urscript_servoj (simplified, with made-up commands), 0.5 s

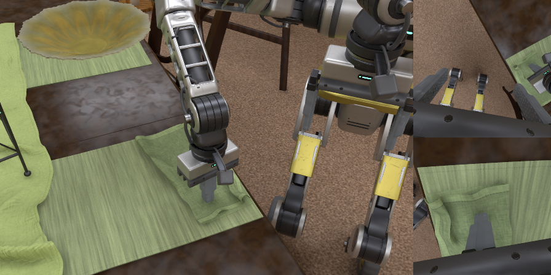R joints -63 134 42 100 106 -61 -13, 452 -271 20, 0 0 -100, 81 -58 0, 0. L joints 121 -2 -100 58 122 -98 60, 464 -44 271, 0 0 -100, 0 -100 0, 110. Torso joints 285. Camera 987 -70 670, -71 -27 -66, -36 93 1
right: servoj([-1.0968, 2.3435, 0.7328, 1.7407, 1.8502, -1.0561, -0.2203])
right: rq_move(255)
left: servoj([2.1179, -0.0364, -1.7434, 1.0124, 2.1335, -1.7067, 1.0410])
left: rq_move(0)
set_torso([0.285])

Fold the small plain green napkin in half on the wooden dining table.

right: servoj([-1.1072, 2.3711, 0.7332, 1.7647, 1.8392, -1.0342, -0.1702])
